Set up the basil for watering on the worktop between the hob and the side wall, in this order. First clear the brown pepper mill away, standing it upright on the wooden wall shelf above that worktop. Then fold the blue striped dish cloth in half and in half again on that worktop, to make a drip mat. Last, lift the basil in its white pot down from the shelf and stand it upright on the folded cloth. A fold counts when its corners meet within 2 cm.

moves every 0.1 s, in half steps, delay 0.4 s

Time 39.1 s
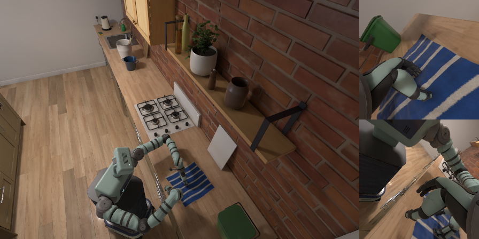C547 R489875404499600501449499586050t513508605i518571605m504570605e452855341 L518895438501600499446501584050t512492605i518429605m504430605e478858526

Lt503501500
hold
hold
R504502508 L496490499t502500499
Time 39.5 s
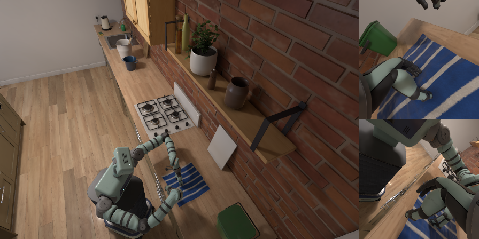C547 R489875404499600501449499586050t513508605i518571605m504570605e452855341 L509895437501600499449501586050t512492605i518429605m504430605e476857528

R510506519 L496476499
R516508527 L502462501t499500500m500499500
R520512533 L511456504t498500500
R521514535 L531462509
R521514535 L552476514t499499500
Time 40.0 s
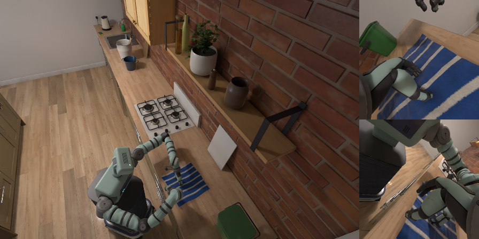C547 R490876405499600501449499586050t513508605i518571605m504570605e452855342 L509894437500600499449501586051t514493605i518429605m504430605e476856528

R521514535 L573486522
R520512533 L586490526
R518510528 L590492528
R512506521 L590494528
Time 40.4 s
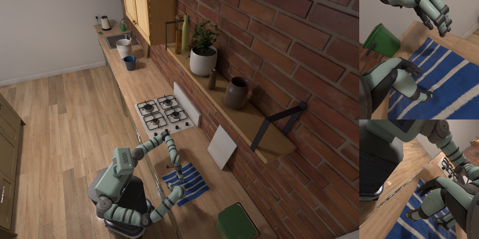C547 R495879412499600501449499586050t513508605i518571605m504570605e454855351 L513886439500600499449501586051t513493604i518429605m504429606e476853528

R505502510 L579494524501502498500
L565494519
L548494513
L533496509
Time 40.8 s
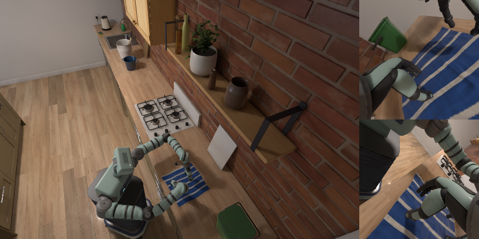C547 R500882420499600501449499586050t513508605i518571605m504570605e456854361 L531884444499600499449501586050t513492604i518429605m504429606e479854524

L515496505
hold
hold
R496512501 L498512499501498498500
